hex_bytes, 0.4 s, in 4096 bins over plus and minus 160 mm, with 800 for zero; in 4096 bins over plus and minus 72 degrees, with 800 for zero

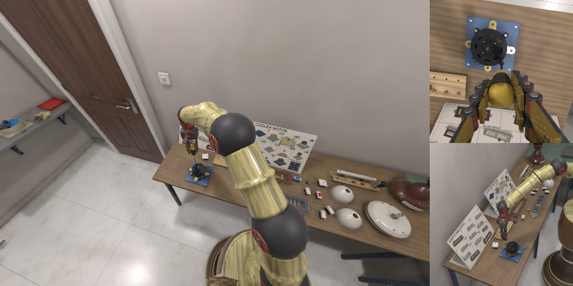R -136 724 552, 1 100 -1, -99 1 11, 31. Base. Camera 958, 0 77 64, 100 0 0

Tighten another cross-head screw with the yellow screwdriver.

7FC7F86557FF7F6788D63800800800
